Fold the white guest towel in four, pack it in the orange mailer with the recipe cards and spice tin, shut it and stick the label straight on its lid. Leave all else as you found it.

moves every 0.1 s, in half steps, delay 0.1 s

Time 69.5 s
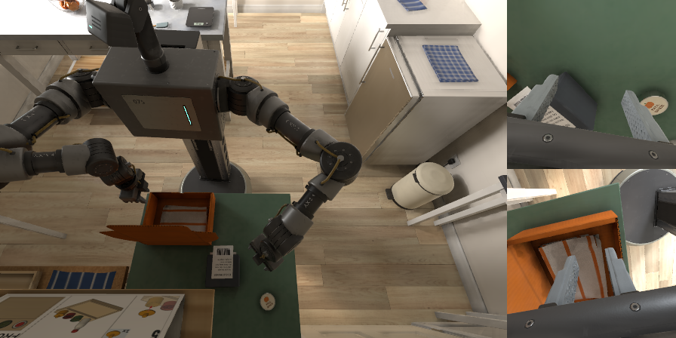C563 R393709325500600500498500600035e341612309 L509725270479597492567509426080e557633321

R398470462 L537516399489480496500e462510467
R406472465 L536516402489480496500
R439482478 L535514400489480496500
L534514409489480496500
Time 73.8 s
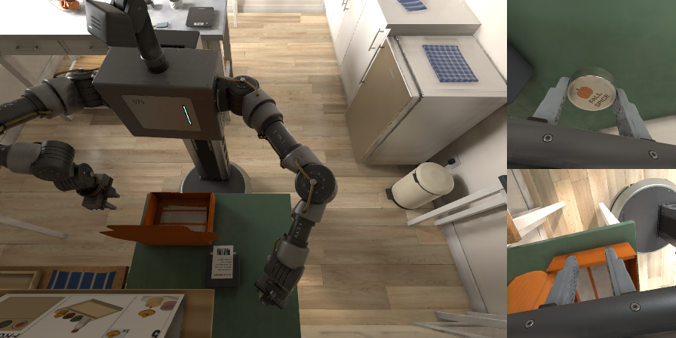C563 R375703318500600500498500600035e320609318 L514732246484597481578501437054e544639311

L467478613511522504500
L466478615511522504500
L466476615511522504500e536480534
L465476614512524503500e529478528
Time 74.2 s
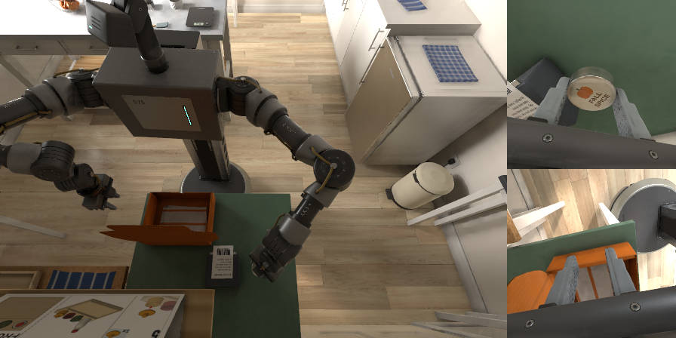C563 R375703318500600500498500600035e319609318 L507727268479597490568507427054e555635319

L463478615512524503500e525482526
L462478613512524503500e521488521
L459480605508524503500e514490516
L452482595506526504500e503490505
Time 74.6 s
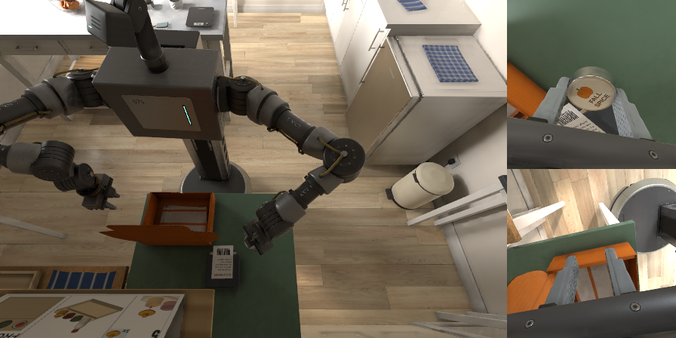C563 R375703318500600500498500600035e319609318 L500722291477597501554514417054e561631325

L441486585502528504500
L428488573499530503500
L414492558492532502500
L404496545488534503500
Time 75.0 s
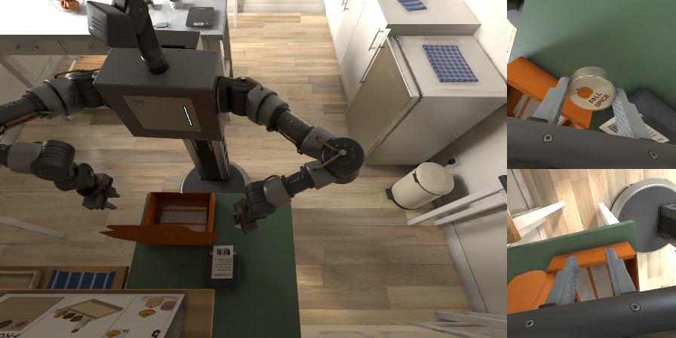C563 R375703318500600500498500600035e319609319 L487719308476597505537514408054e559629324

L400498536486536504500
L396500533486536504500e408496435
L397504526486532502500e394496435
L396510518487526501500e385504439
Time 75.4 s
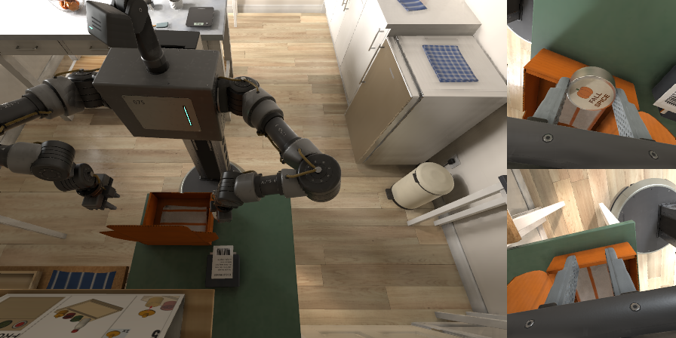C563 R375703318500600500498500600035e320609319 L467719315475597502512505401054e543629311

L392518506492518502500e382516447
L395526494496510502500e386524459
L409540490e406538469
L431556490e426550479
